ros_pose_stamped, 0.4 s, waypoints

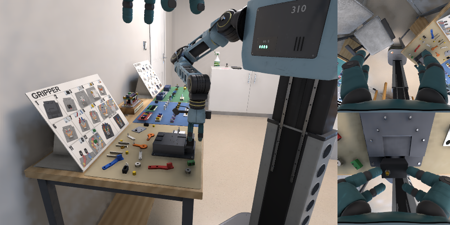R 265 -187 50, 0 -1 -100, -64 -77 0, 41, tips 19 -28 112, 19 30 114, -19 25 110, -19 -25 110. L 563 87 448, 0 0 -100, 0 -100 0, 112, tips 19 66 131, 19 -66 131, -19 -66 131, -19 66 131. Base. Camera 695 350 401, -47 -82 -33, -87 50 0
right_pose: {position: {x: 0.2653, y: -0.1872, z: 0.0499}, orientation: {x: 0.941, y: -0.337, z: 0.001, w: 0.002}}
right_gripper: {position: 0.0411}
right_thumb: {thumb_x: 0.0186, thumb_y: -0.0278, thumb_z: 0.1119}
right_index: {index_x: 0.0186, index_y: 0.0296, index_z: 0.1135}
right_middle: {middle_x: -0.0186, middle_y: 0.0246, middle_z: 0.1101}
right_ring: {ring_x: -0.0186, ring_y: -0.0246, ring_z: 0.1101}
left_pose: {position: {x: 0.5632, y: 0.0872, z: 0.4476}, orientation: {x: -1.000, y: 0.000, z: 0.002, w: 0.001}}
left_gripper: {position: 0.1117}
left_thumb: {thumb_x: 0.0186, thumb_y: 0.0661, thumb_z: 0.1310}
left_index: {index_x: 0.0186, index_y: -0.0661, index_z: 0.1310}
left_middle: {middle_x: -0.0186, middle_y: -0.0661, middle_z: 0.1310}
left_ring: {ring_x: -0.0186, ring_y: 0.0662, ring_z: 0.1310}
base: {forward: 0.0000, left: 0.0000, turn_left: 0.000}

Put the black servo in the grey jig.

right_pose: {position: {x: 0.2646, y: -0.1876, z: 0.0443}, orientation: {x: 0.942, y: -0.336, z: 0.003, w: 0.000}}
right_gripper: {position: 0.0260}
right_thumb: {thumb_x: 0.0186, thumb_y: -0.0248, thumb_z: 0.1099}
right_index: {index_x: 0.0186, index_y: 0.0245, index_z: 0.1094}
right_middle: {middle_x: -0.0186, middle_y: 0.0250, middle_z: 0.1103}
right_ring: {ring_x: -0.0186, ring_y: -0.0247, ring_z: 0.1104}
left_pose: {position: {x: 0.5623, y: 0.0868, z: 0.4480}, orientation: {x: -1.000, y: 0.000, z: 0.001, w: 0.000}}
base: {forward: 0.0001, left: 0.0000, turn_left: 0.000}
